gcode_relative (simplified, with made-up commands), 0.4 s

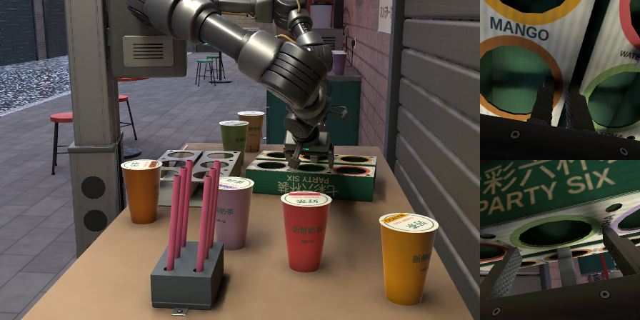R 457 -72 84, 24 68 -69, -94 34 0, 98. L 483 -6 66, -1 -3 -100, -33 -94 3, 15. Base. Camera 144 -1583 469, 8 97 -24, 100 -8 0

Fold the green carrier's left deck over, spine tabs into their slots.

T2 G91 G1 X-0.8 Y0.2 Z9.4 A-0.7 B0.4 C0.2 S9.5
